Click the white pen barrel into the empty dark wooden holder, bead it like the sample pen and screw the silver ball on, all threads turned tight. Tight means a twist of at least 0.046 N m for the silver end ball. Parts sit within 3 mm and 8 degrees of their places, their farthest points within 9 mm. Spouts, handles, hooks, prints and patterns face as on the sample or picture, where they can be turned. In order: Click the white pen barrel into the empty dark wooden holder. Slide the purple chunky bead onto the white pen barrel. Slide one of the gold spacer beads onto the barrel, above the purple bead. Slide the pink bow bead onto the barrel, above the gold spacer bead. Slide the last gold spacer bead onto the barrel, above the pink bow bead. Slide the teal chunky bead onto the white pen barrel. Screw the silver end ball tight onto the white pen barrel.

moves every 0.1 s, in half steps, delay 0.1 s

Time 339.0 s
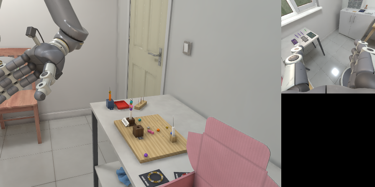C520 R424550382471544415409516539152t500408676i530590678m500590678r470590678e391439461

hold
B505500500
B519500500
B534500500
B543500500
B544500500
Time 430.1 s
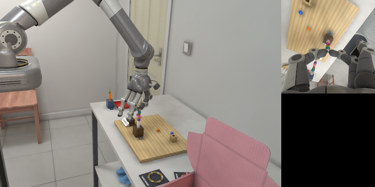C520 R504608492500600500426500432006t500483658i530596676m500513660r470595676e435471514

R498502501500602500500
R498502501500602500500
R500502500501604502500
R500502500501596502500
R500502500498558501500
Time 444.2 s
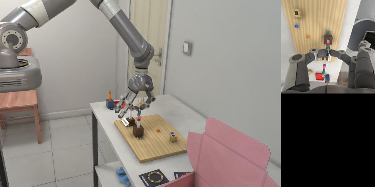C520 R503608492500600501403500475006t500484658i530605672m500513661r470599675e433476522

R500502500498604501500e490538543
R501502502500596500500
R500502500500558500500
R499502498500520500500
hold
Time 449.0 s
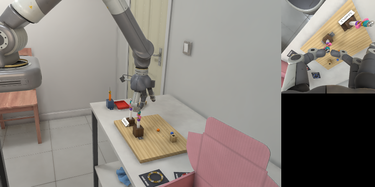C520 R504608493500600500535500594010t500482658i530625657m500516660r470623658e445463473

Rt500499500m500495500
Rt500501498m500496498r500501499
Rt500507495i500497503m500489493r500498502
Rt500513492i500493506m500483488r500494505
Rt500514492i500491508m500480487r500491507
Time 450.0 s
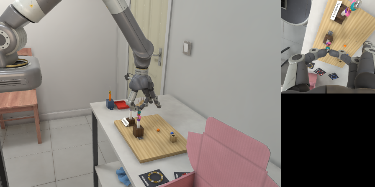C520 R504608492500600500583500556006t500484659i530611669m500513661r470606671e444462479

R500502500500604500500
R500502500500604500500
R499502498500604500500i500496502
R499502498500604500500i500495503r500504497
R499502498500602500500
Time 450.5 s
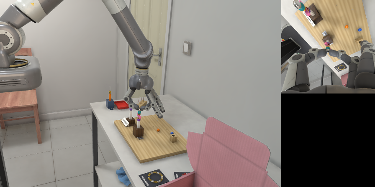C520 R504608492500600500592501460006t500484659i530604672m500513661r470603673e441463490

R500502500500602500500i500495502
R500502500500604500500
R499502498498604501500
R497502499498604501500i500496502
R498502501500604500500
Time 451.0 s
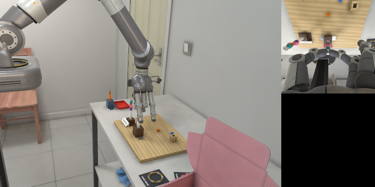C520 R504608492500600500526500404006t500484659i530599674m500513661r470602674e439465499

R498502501500602500500
R500502500498602501500
R500502500498602501500
R498502501500604500500
R497502499500604500500
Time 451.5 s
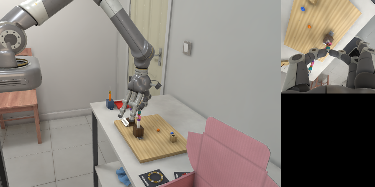C520 R504608492500600501427500432006t500484659i530596676m500513661r470602674e435472515

R498502501498604501500
R498502501498602501500
R500502500500602500500
R500502500500604500500
R500502500500580500500
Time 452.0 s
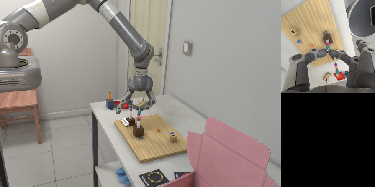C520 R503608492500600500403500525006t500484659i530596676m500513661r470602674e431482528

R500502500500538500500
R500502500
hold
hold
hold
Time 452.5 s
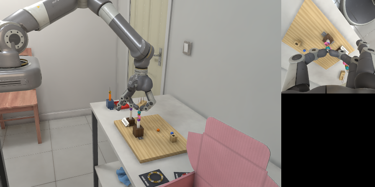C520 R504608492500600500409500541006t500484659i530596676m500513661r470602674e431484530

hold
Rt500508496i500499500m500487493r500504498
R500502500500498500500t500501500i500499500m500498500r500501500
R500502500500496500500t500499500i500501500m500501500
Rt500497500i500501500m500503500
R499502498500494500500t500495500m500505500
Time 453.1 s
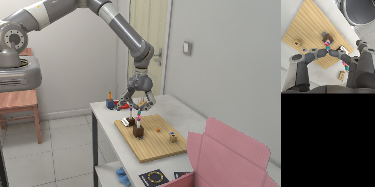C520 R504609492500600500408500539007t500483659i530596676m500514661r470601675e431484530

R499502498500488500500
R500500500500478500500t500498500i500512494m500503500r500510494
R500498500500466500500t500500499i500517490r500511493
R500498500500446500500i500516490m500500499r500515489
R499500498500428500500i500512491r500510493
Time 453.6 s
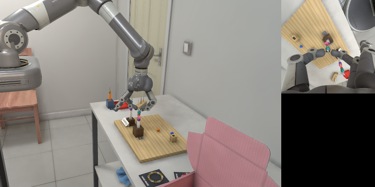C520 R503609492500600500401500511015t500479658i530610668m500518661r470609670e432480526

R499500498500422500500i500513490r500514489
R499498498500420500500i500511491r500513490
R500498500500420500500r500509493
R502498499500426500500i500504497r500505496
R502498499500454500500r500503497
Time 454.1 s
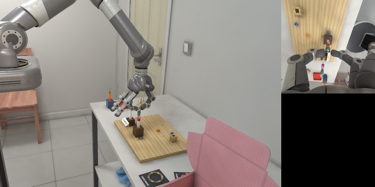C520 R503609492500600500416500446015t500480658i530623658m500518660r470622660e434474519

hold
Rr500502498
Rr500504496
Rt500504500m500496500r500503497
Rt500505500m500495500r500503497
Rm500495500
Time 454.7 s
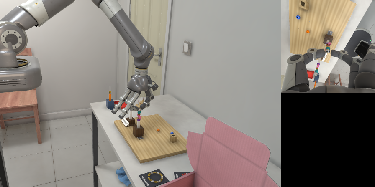C520 R504608492500600500424500435012t500481658i530625657m500516660r470621660e435473516

Rt500504500m500495500
Rt500499500m500499500
Rt500504497i500498502m500491495r500502498
Rt500510493i500495505m500483489r500498501
Rt500514491i500492507m500477484r500495504
Ri500492507r500493505
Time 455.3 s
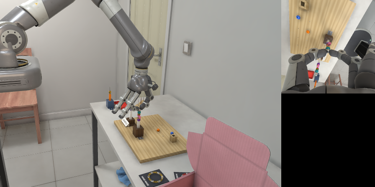C520 R504608492500600500424500435007t500483658i530623659m500513660r470619662e435473516

Rt500515491i500492506m500476484r500495504
Ri500491506r500496502
Ri500493505
R500502500500506500500i500492505
R498502501500540500500i500492505r500502499
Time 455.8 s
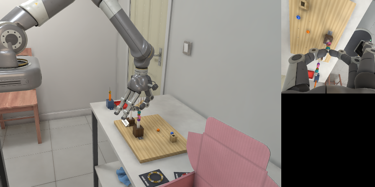C520 R504608492500600501423500436006t500484658i530610669m500513660r470605672e435473516

R498502501500578500500
R498502501498596501500i500495503
R500504500499598503500
R502504499500598500500
R500506500500592500500
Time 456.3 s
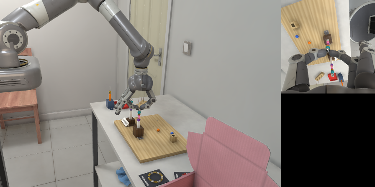C520 R503608492500600500400500506005t500483659i530602674m500512659r470607671e431481527

R500506500500558500500
R499506498501522502500t500516490i500499500m500478487
hold
hold
R500500500500500500500t500516489i500497501
